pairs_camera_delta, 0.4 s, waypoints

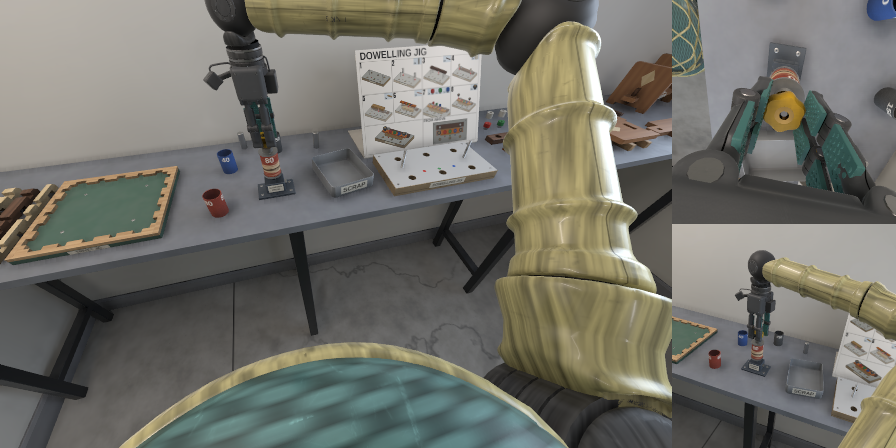R -167 -208 580, 1 68 74, -11 -73 67, 34. Camera 453, 0 -68 -74

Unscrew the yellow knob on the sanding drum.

position x=-1 y=+0 z=-1 rotation rx=-0.7 ry=-33.6 rz=-36.5 grip=-3
